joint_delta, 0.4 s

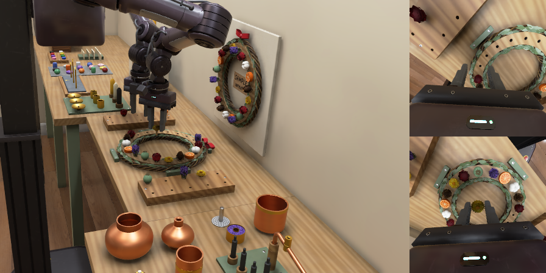R joints 74 21 -110 112 -71 -23 134, 301 -46 121, 0 0 -100, -72 70 0, 30. L joints 73 41 -114 120 -64 -29 28, 292 140 105, 0 -1 -100, 68 -73 0, 44. Torso joints 857. Base. Camera -73 -1307 664, 37 84 -40, 93 -37 7

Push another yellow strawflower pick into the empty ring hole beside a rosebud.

R502292502372485547594470 L525614521425526579482500 B500500500
